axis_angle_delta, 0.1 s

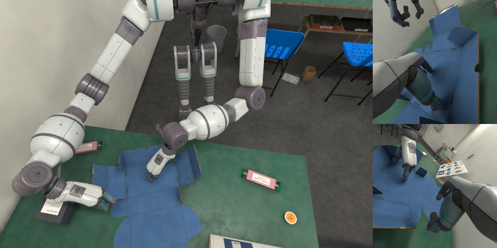R 746 -511 154, 22 4 -97, 30 95 11, 28, tips 25 25 133, 24 92 135, 9 54 93. L 608 -298 21, 1 0 -100, -68 74 0, 69, tips 20 3 153, 20 -118 155, 8 -55 82. Base. Camera 897 -195 930, -50 6 -86, 15 99 -2

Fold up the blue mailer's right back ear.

right position: 1.6 -0.9 -4.5; rotation: -0.32 -0.80 -0.51 3.0; thumb: 0.0 0.0 0.0; index: 0.0 0.0 0.0; middle: 0.0 0.0 0.0
left position: 0.0 0.2 -1.7; rotation: 0.85 0.50 0.15 0.6; gripper: 5.4; thumb: 0.1 -0.7 0.1; index: 0.1 0.6 0.1; middle: 0.0 -0.1 -0.2
base: 0.0 0.0 0.0
